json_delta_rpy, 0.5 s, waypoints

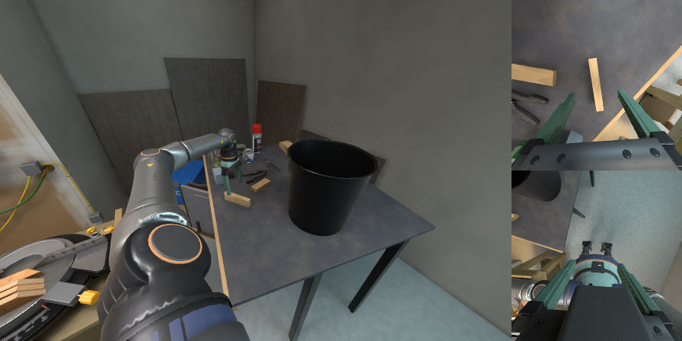R 284 19 517, 0 0 -100, 0 -100 0, 80. L 337 637 91, 4 -9 -100, -88 -48 0, 80. Camera 88 76 552, 46 72 -53, 84 -54 0

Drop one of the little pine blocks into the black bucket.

{"left": {"position": {"x": 1.0, "y": -0.7, "z": -22.1}, "rotation": {"roll": 0.3, "pitch": 0.4, "yaw": 2.5}}}
